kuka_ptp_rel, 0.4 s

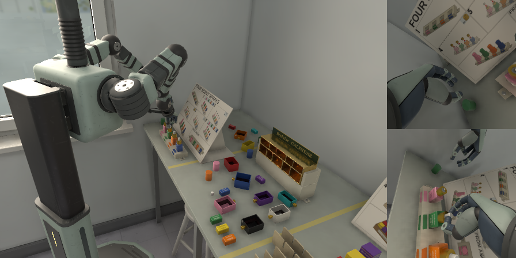R joints 110 -6 34 95 28 22 -6, 522 8 85, 0 0 -100, 97 26 0, 3, tips 15 27 90, 16 48 91, 6 38 54, -8 36 48. L joints 111 0 -2 71 -20 -6 -22, 645 138 125, -1 0 -100, -86 50 0, 22, tips 12 -22 104, 20 -57 106, 5 -57 105, -8 -33 56. Torso joints 817. Base. Camera -420 -781 708, 74 50 -46, 57 -82 2

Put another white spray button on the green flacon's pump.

R: PTP_REL {A1 0.35, A2 0.13, A3 0.12, A4 0.71, A5 0.17, A6 0.28, A7 0.27}
R: GRIP(5.0)
R: SET_thumb({thumb_x -0.3, thumb_y -3.8, thumb_z 0.6})
R: SET_index({index_x -0.5, index_y 4.7, index_z 2.0})
L: PTP_REL {A1 0.07, A2 -0.01, A3 -0.01, A4 0.12, A5 0.00, A6 0.06, A7 -0.02}
L: GRIP(22.1)
